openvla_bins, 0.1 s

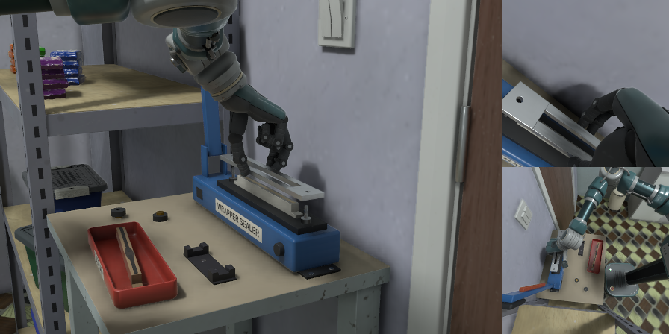R 13 -1 941, 2 98 18, 88 -10 45, 33, tips 15 23 124, 23 70 125, 6 71 125, -10 42 56, -22 42 51. Base. Camera 350, -1 -97 -26

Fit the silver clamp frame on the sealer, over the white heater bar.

128 130 128 128 128 128 47 128 128 128 128 128 128 128 128 128 128 128 128 128 128 128 128 128 128
